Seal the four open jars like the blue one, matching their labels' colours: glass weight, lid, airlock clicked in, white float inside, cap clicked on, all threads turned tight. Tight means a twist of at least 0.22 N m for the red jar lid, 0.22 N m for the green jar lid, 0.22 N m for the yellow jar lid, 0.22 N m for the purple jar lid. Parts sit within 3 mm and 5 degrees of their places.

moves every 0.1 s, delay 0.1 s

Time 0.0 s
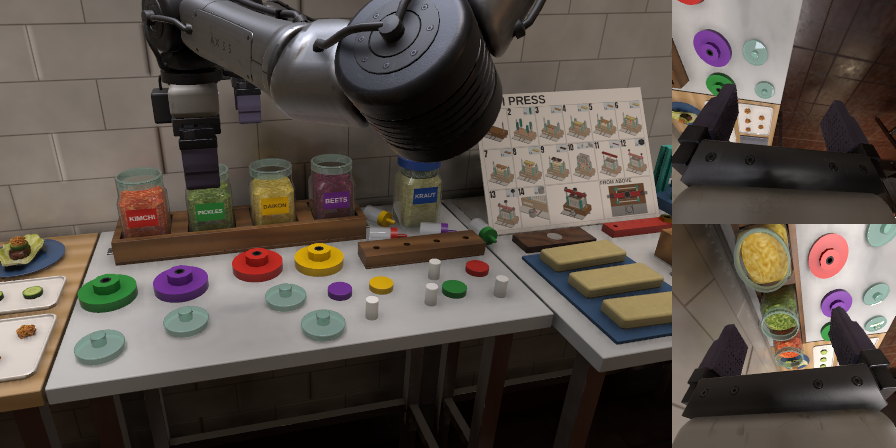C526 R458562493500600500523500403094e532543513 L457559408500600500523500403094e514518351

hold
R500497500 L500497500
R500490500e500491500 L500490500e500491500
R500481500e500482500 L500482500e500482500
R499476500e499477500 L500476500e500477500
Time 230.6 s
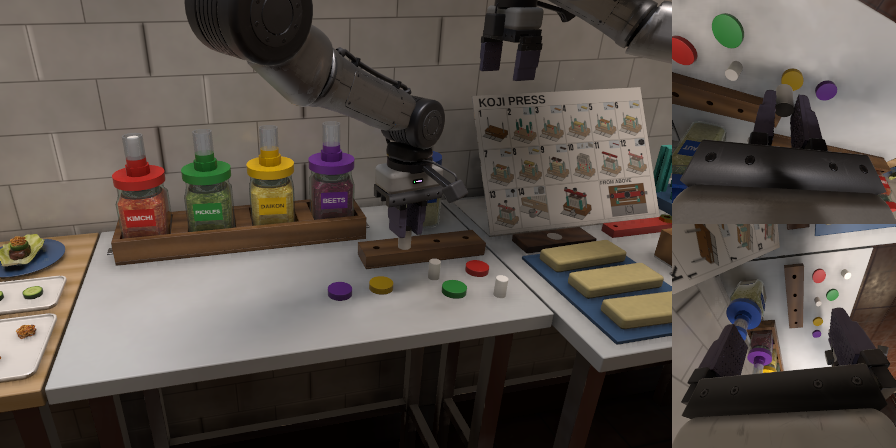C526 R575545497500600499532500405094e640525455 L522594448500600500408500461020e472507397

L446465529e462472511
L444468530e464471512
L444471530
L444473530
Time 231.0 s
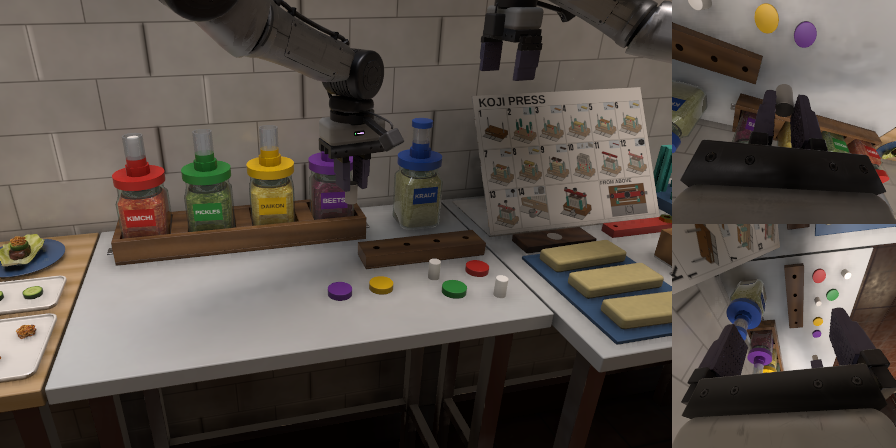C526 R575544497500600499532500405094e640525455 L499580460500600500408500461020e457495401

L443475530
L443476530
L442478531
L442479531
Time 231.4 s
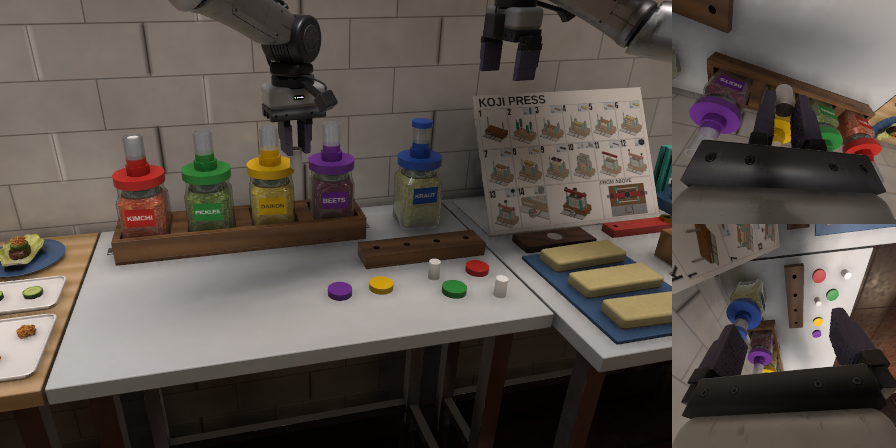C526 R575544497500600499532500405094e640525455 L475570473501600500408501461020e448485406

L442481531500500501500
L441482531
L441485532
L442488531
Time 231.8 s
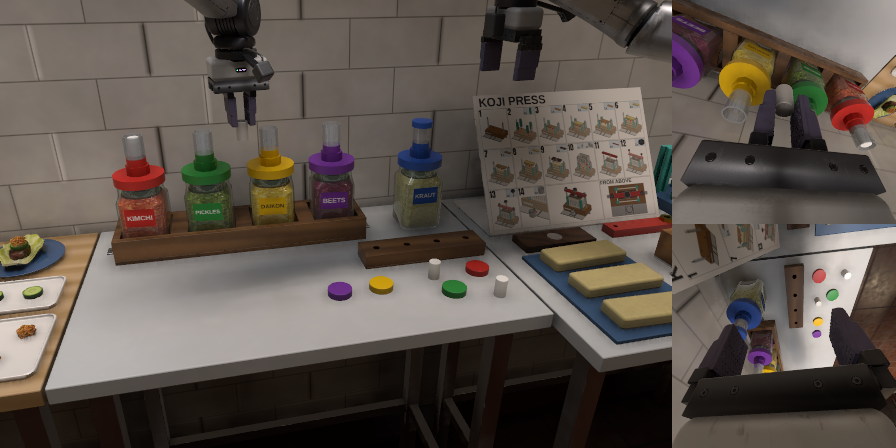C526 R575544497500600499532500405094e640525455 L450562487500600500408500461020e444481413

L454495525
L467501517
L483503508
hold
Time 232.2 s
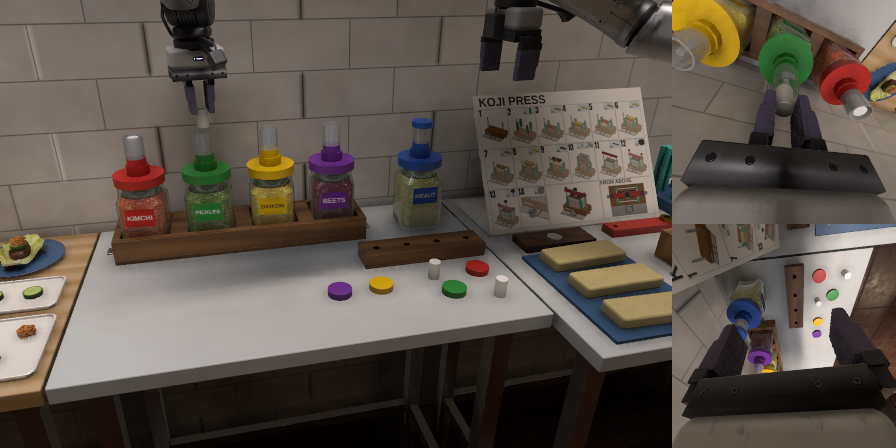C526 R575544497500600499532500405094e640525455 L435561495500600500408500461020e443483420

L500500500
hold
L501502500
L501513500
L501523500
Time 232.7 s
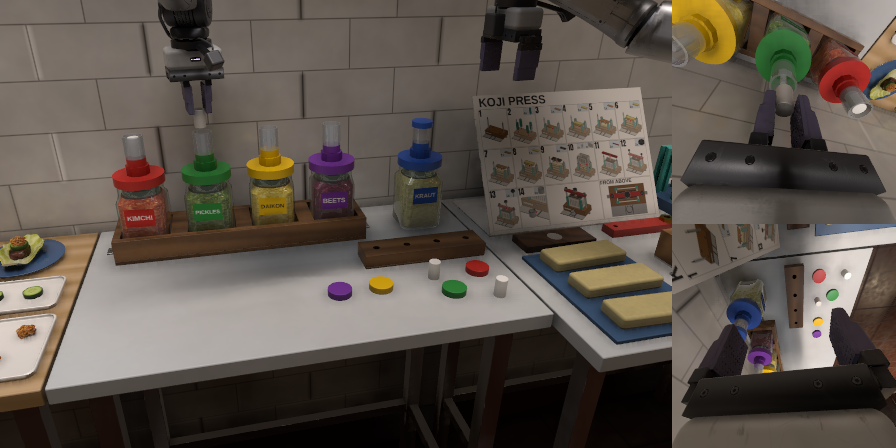C526 R575544497500600499532500405094e640525455 L435562495500600500408500461020e443484420

L501523500
L501516500
L500508500
hold
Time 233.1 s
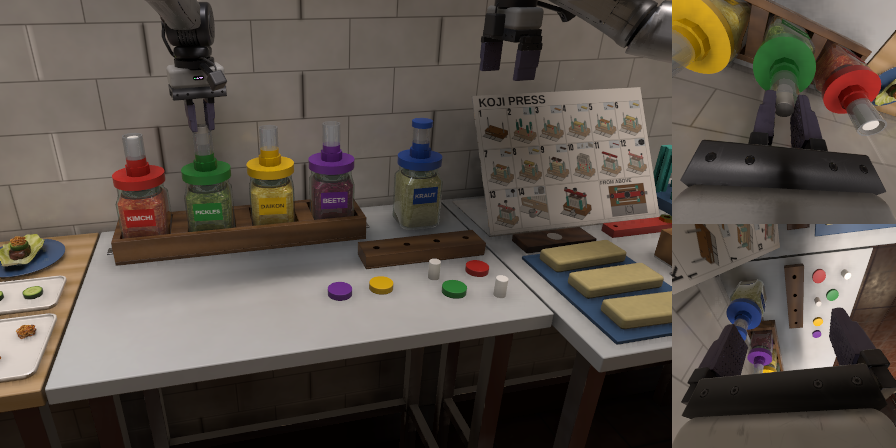C526 R575544497500600499532500405094e640525455 L436570495500600500408500461020e445488422

hold
L500501500500500500512
hold
hold
hold
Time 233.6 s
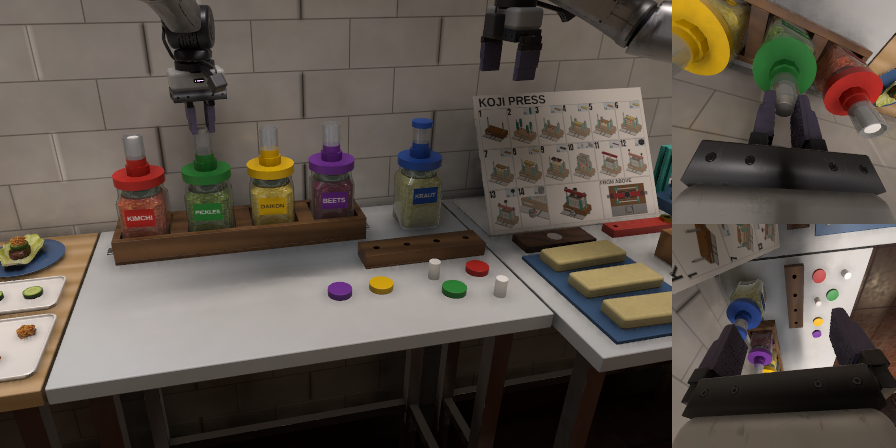C526 R575544497500600499532500405094e640525455 L435570495500600500408500461028e445488422

hold
hold
hold
hold
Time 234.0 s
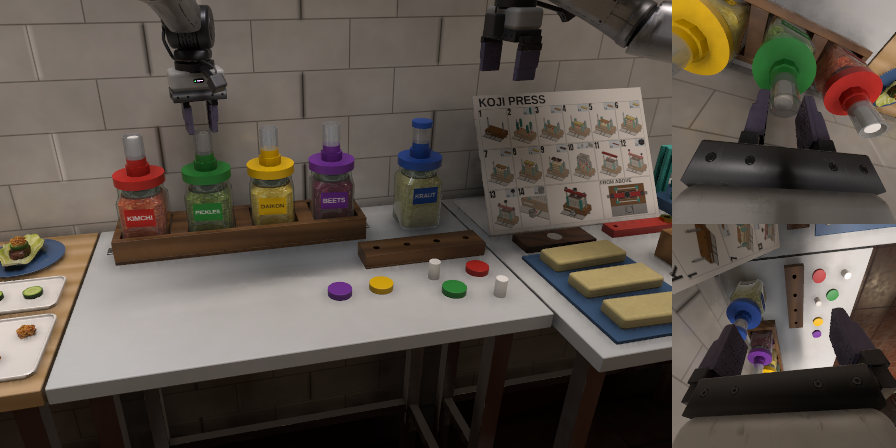C526 R575544497500600499532500405094e640525455 L435570495500600500408500461032e445488422

hold
L500495500
L504489498
L522489493
L543494486
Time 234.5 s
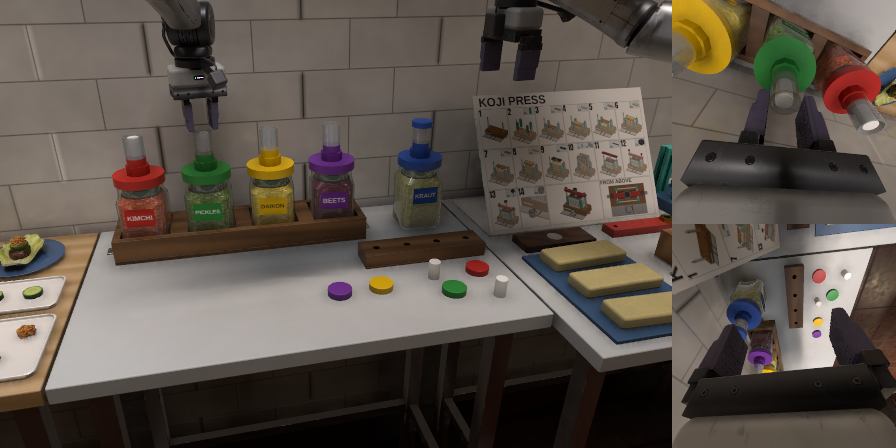C526 R575544497500600499532500405094e640525455 L437567494500600500408500460032e445486420

L558500482e502497484
L561504480
L562507480
L563509480
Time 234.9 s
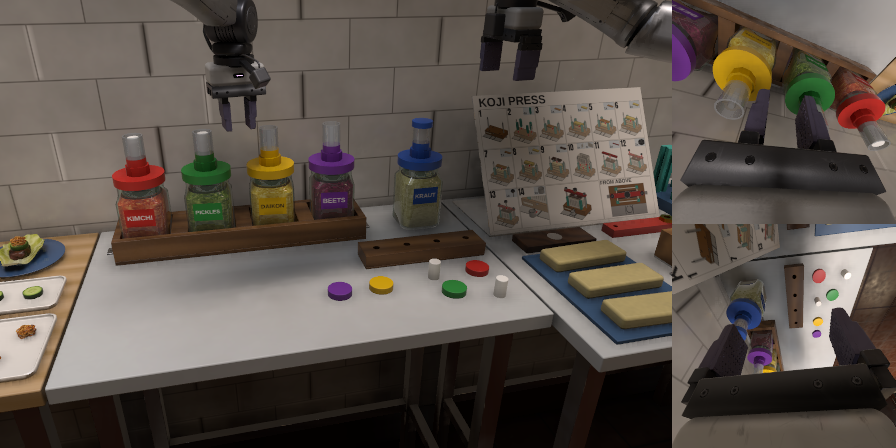C526 R575544497500600499532500405094e640525455 L461568486499600500408500461032e447487413

L562510481
L562512481
L561514481
L561516481
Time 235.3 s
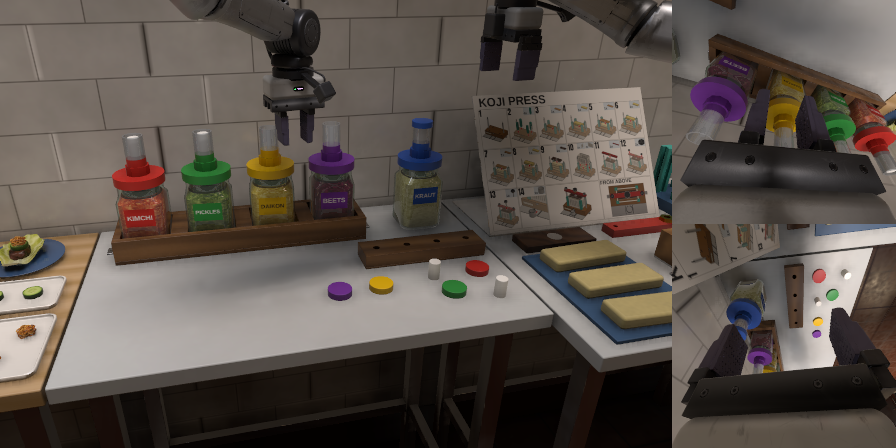C526 R575544497500600499532499405094e640525455 L487572478500600500408500461032e454496411

L560518481
L559521481
L558524481e532529498
L557526482
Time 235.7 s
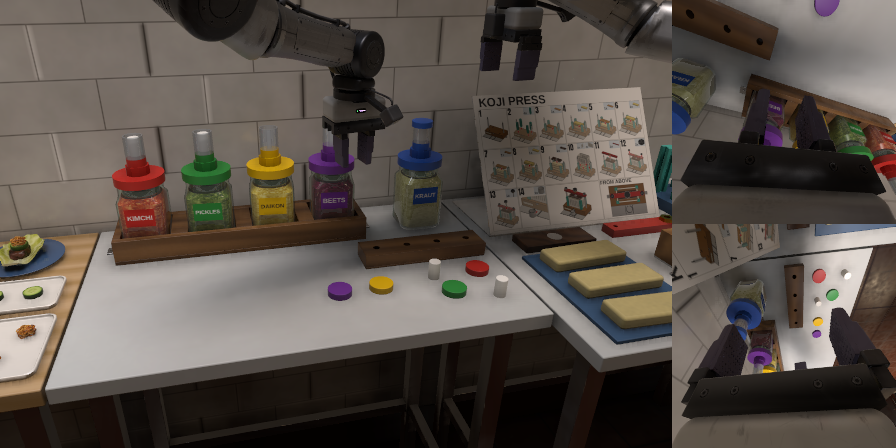C526 R575544497500600499532499405094e640525455 L512580470500600500408500461032e467508409

L554531483
L552536484
L545543486
L537547488
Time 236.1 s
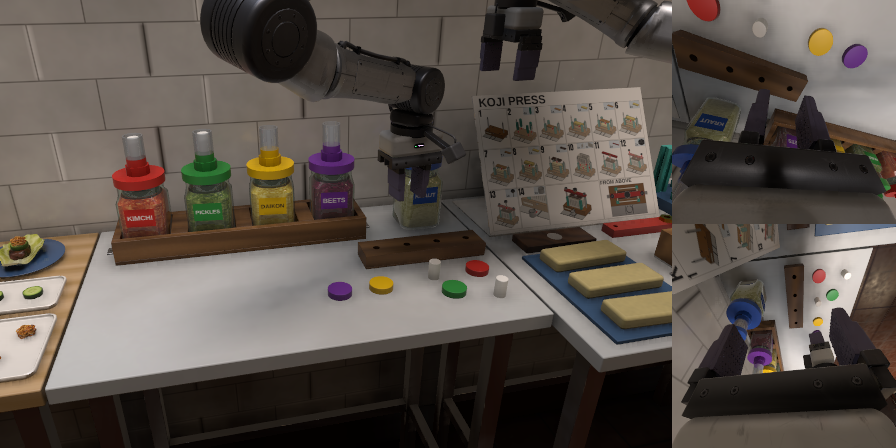C526 R575544497500600499532500405094e640525455 L535595463500600500408500461032e484520408

L523543492e526514507
L511534496
L502518500
L500506500
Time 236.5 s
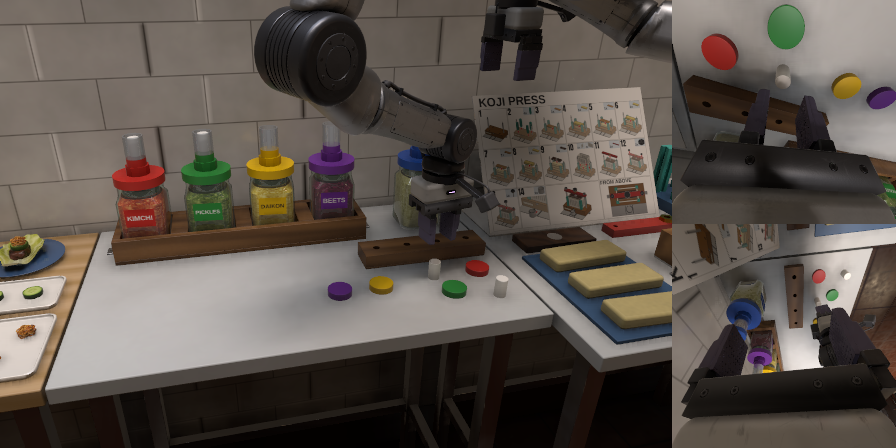C526 R575544497500600499532500405094e640525455 L543611460500600500408500461032e492524411

hold
hold
hold
hold
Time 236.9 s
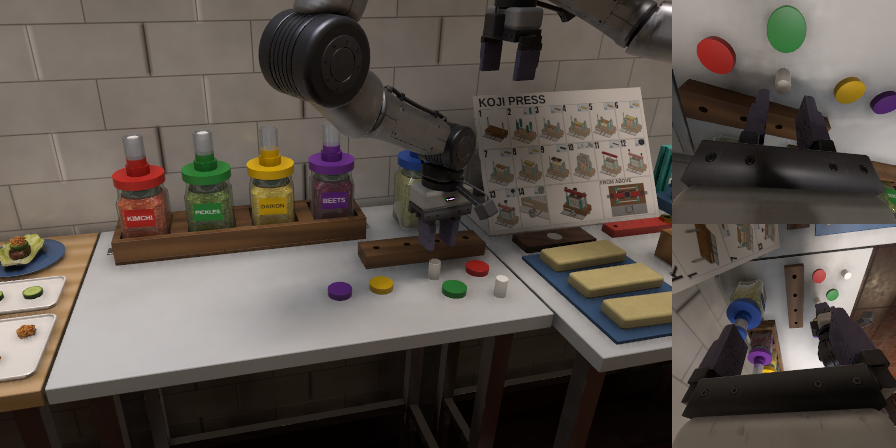C526 R575544497500600499532500405094e640525455 L543612460500600500408500461032e492524411

L500508500
L500516500
L501520500
L501519500
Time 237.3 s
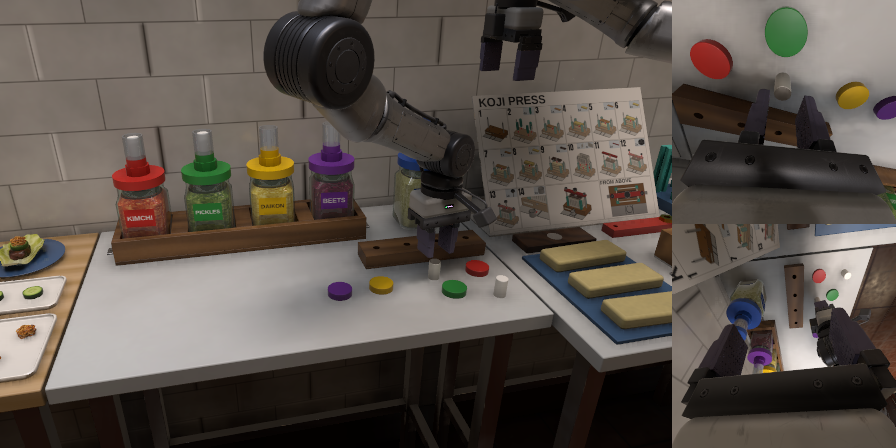C526 R575544497500600499532500405094e640525455 L543617460500600500408500461032e495525412

L500515500
L500511500
hold
hold
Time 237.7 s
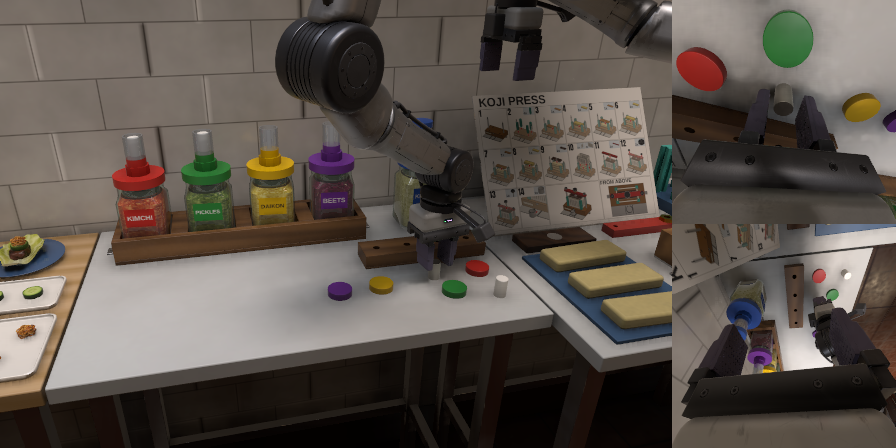C526 R575544497500600499532500405094e640525455 L543622460500600500408500461032e497527414

hold
hold
L500500500500500500484
hold
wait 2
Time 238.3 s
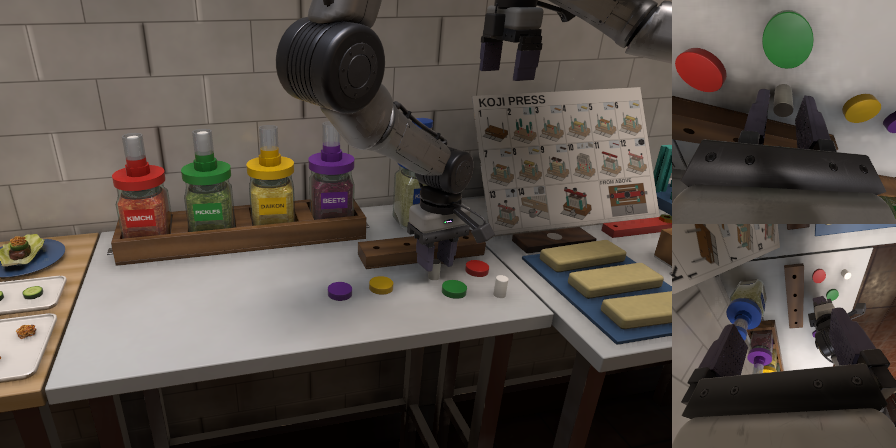C526 R575544497500600499532500405094e640525455 L543622460500600500408500461026e497527414

hold
hold
L500499500
L500493500
L499483500
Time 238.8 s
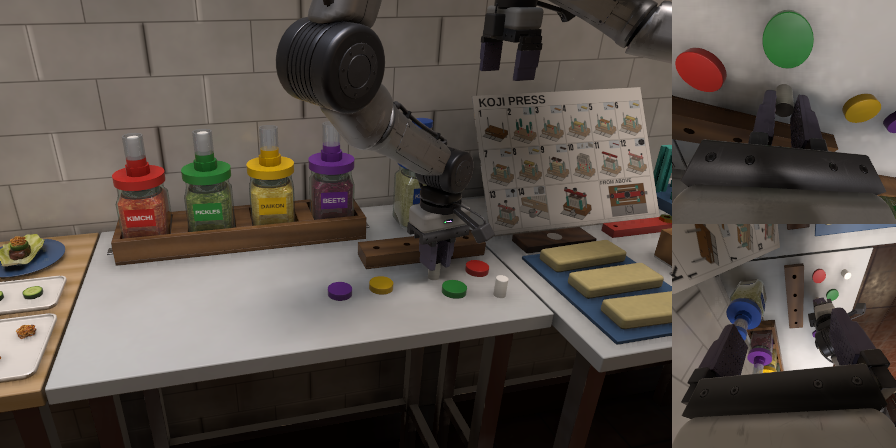C526 R575544497500600499532500405094e640525455 L543622460500600500408500461020e497526413

L494467503e481492493
L488454507e473488493
L477449512e468485495
L469450516
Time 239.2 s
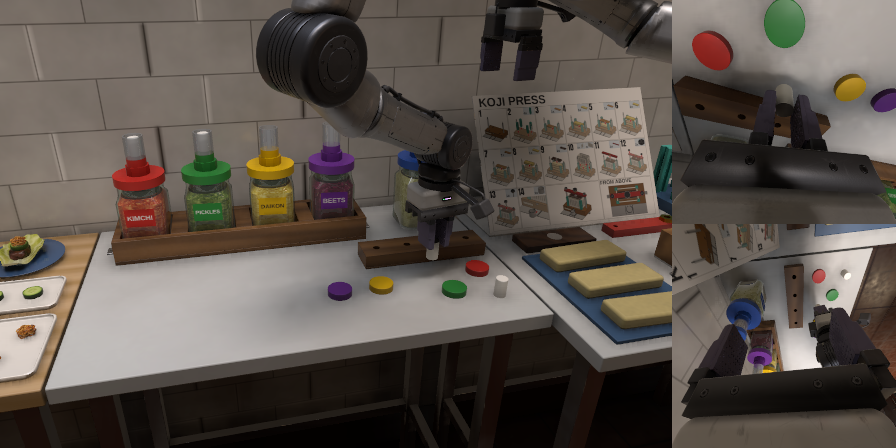C526 R575544497500600499532500405094e640525455 L540606462500600500408500461020e486522410

L462455521
L458458523
L455462524
L453465525
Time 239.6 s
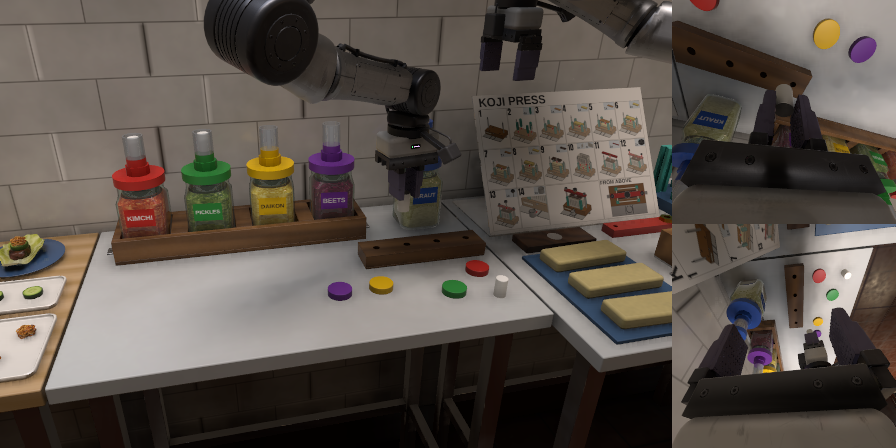C526 R575544497500600499532500405094e640525455 L524587470500600500408500461020e472514412

L451468526
L451470527e468476512
L450472527
L449474528
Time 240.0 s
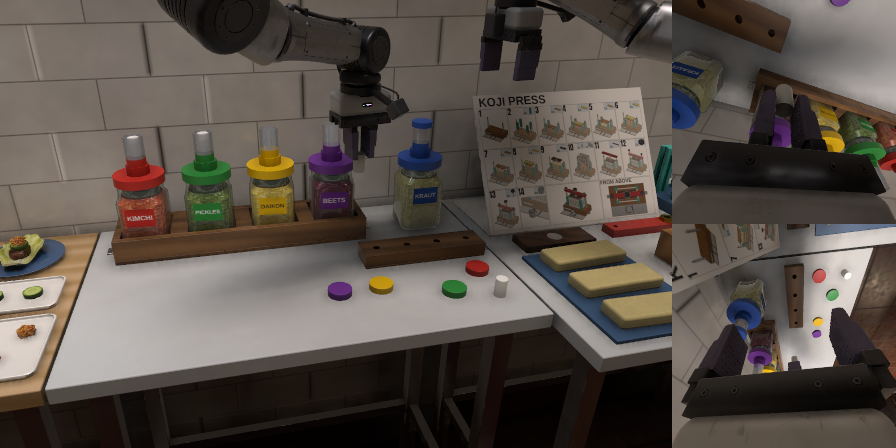C526 R575544497500600499532500405094e640525455 L504574481500600500408500461020e459504416

L449476527
L449478527
L448481528
L448484527
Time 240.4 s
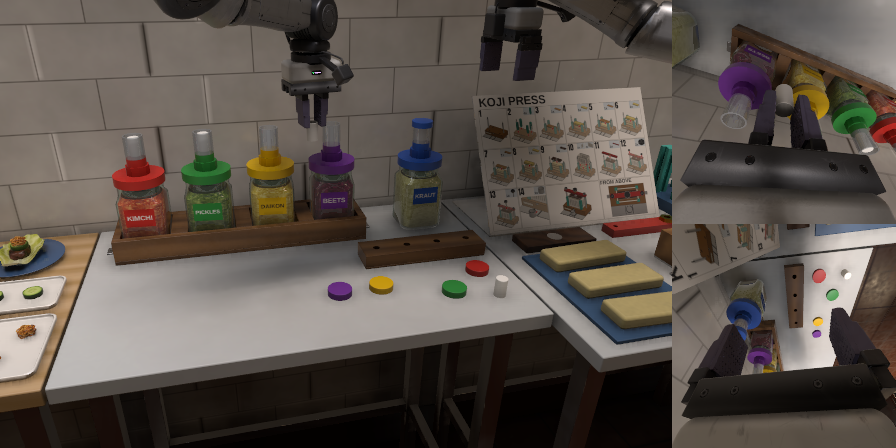C526 R575544497500600499532500405094e640525455 L482564493500600500408500461020e451495421

L458492522
L470499516
L485502509
hold
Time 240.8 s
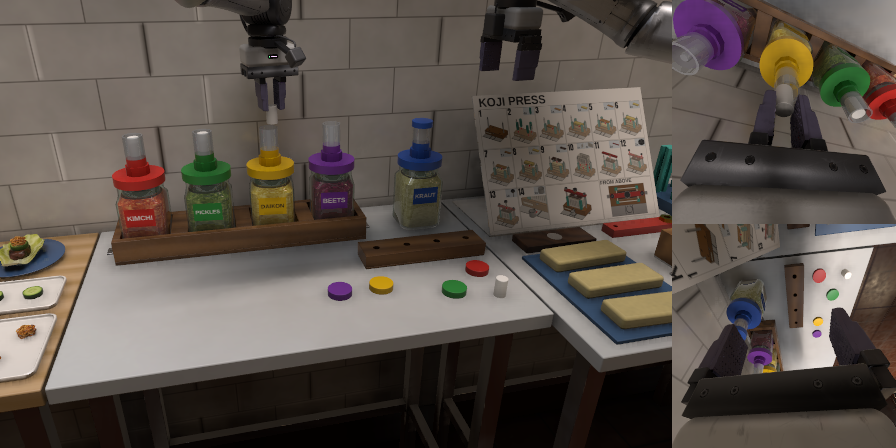C526 R575544497500600499532500405094e640525455 L466561501500600500408500461020e448493425

hold
hold
hold
L500513500
L500524500
